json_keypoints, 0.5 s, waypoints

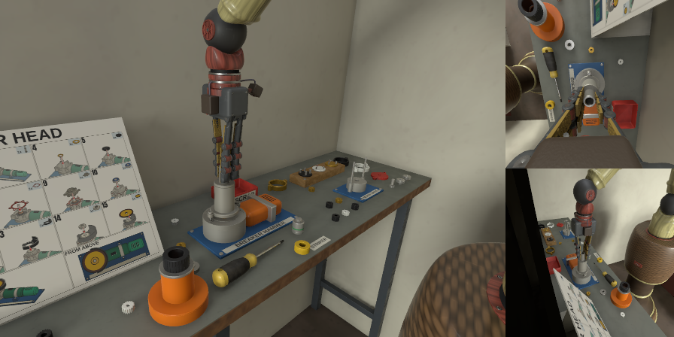R 596 -111 161, 0 0 -100, 96 -26 0, 22. Camera 212 401 411, 49 -80 -36, -85 -53 3
{"arm": {"points": [596.3, -110.6, 281.1, 576.0, -105.1, 161.1, 616.8, -116.3, 161.1]}}

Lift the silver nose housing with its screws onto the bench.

{"arm": {"points": [604.2, -114.3, 395.3, 590.2, -110.3, 275.3, 618.7, -118.2, 275.3]}}
